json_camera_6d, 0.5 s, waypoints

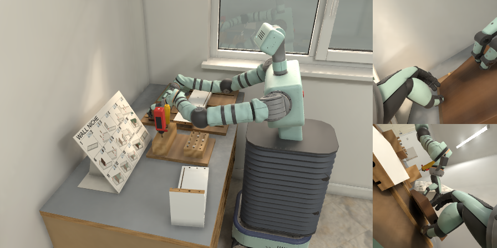R -128 -114 1804, -47 88 0, -22 -12 -97, 48, tips 13 9 104, 20 70 105, 5 70 105. L -177 -42 1712, -19 69 70, 98 19 9, 18, tips 11 -25 104, 20 -55 105, 6 -56 106. Base. Camera 912, -2 -85 -52
{"right": {"position": [-0.128, -0.114, 1.804], "rotation": [0.855, 0.453, -0.252, -0.220, -0.122, -0.968], "gripper": 0.048, "thumb": [0.013, 0.009, 0.104], "index": [0.020, 0.070, 0.105], "middle": [0.005, 0.070, 0.105]}, "left": {"position": [-0.177, -0.042, 1.712], "rotation": [0.071, -0.697, 0.714, 0.979, 0.187, 0.085], "gripper": 0.018, "thumb": [0.011, -0.025, 0.104], "index": [0.020, -0.055, 0.105], "middle": [0.006, -0.056, 0.106]}, "base": [0.000, 0.000, 0.000]}

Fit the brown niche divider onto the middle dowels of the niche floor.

{"right": {"position": [-0.132, -0.109, 1.803], "rotation": [0.858, 0.450, -0.246, -0.214, -0.121, -0.969], "gripper": 0.048, "thumb": [0.013, 0.009, 0.104], "index": [0.020, 0.069, 0.105], "middle": [0.005, 0.069, 0.105]}, "left": {"position": [-0.177, -0.041, 1.714], "rotation": [0.080, -0.695, 0.715, 0.978, 0.193, 0.078], "gripper": 0.023, "thumb": [0.016, -0.020, 0.106], "index": [0.020, -0.055, 0.105], "middle": [0.006, -0.056, 0.106]}, "base": [0.000, 0.000, 0.000]}
